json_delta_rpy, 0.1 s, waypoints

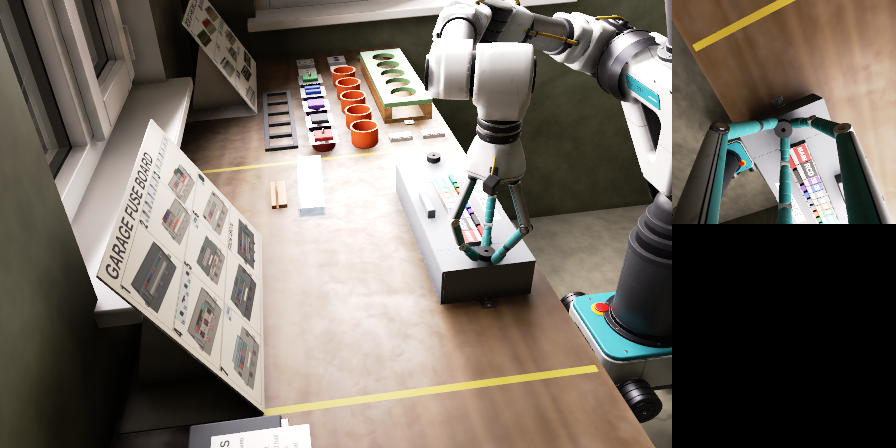R 533 279 82, 0 0 -100, 61 -79 0, 20, tips 0 -17 199, 14 8 199, -13 10 199. Base. Camera 818 1018 666, -6 -83 -56, -99 11 -6

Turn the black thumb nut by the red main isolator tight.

{"arm": {"position": {"x": -0.9, "y": 0.1, "z": 0.2}, "rotation": {"roll": 0.0, "pitch": -0.2, "yaw": -21.7}, "grip": 0.03, "thumb": {"thumb_x": 0.0, "thumb_y": 19.7, "thumb_z": -6.4}, "index": {"index_x": -22.8, "index_y": -13.2, "index_z": -9.6}, "middle": {"middle_x": 19.0, "middle_y": -17.0, "middle_z": -10.0}}, "base": {"forward": 0.1, "left": -0.1, "turn_left": 0.0}}
